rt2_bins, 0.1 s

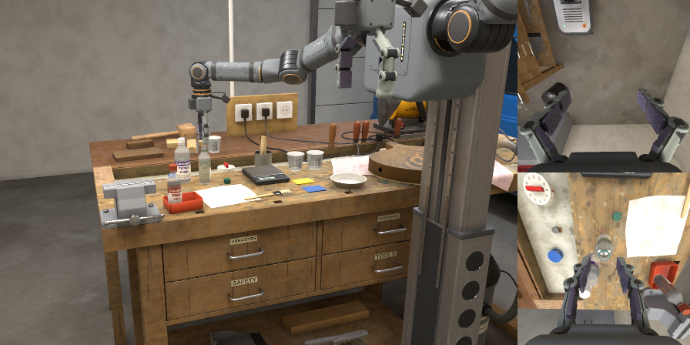R 422 -666 170, 0 0 -100, 0 100 0, 45. L 402 336 458, 0 0 -100, 0 100 0, 106. Camera 823 1019 571, -32 -90 -30, -94 34 0

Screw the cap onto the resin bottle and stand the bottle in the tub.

0 128 128 124 128 128 128 146 128 128 128 128 128 128 0
